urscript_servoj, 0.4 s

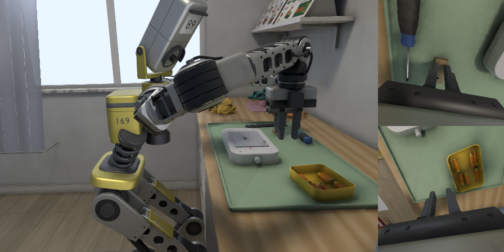R joints 136 61 -116 103 113 -100 -50, 398 -312 162, 0 0 -100, 100 -1 0, 24. L joints 94 28 -90 72 93 -93 -47, 541 160 35, 0 0 -100, -100 2 0, 17. Torso joints 232. Base. Camera 136 -999 383, 1 96 -27, 100 -2 -2
servoj([2.3664, 1.0714, -2.0221, 1.7996, 1.9797, -1.7459, -0.8791]) # right
rq_move(199) # right
servoj([1.6486, 0.4936, -1.5712, 1.2596, 1.6257, -1.6269, -0.8187]) # left
rq_move(216) # left
set_torso([0.232])
set_base([0.000, 0.000, 0.0000])

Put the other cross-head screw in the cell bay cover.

servoj([1.6382, 0.4949, -1.5730, 1.2613, 1.6191, -1.6165, -0.8181]) # left
rq_move(255) # left
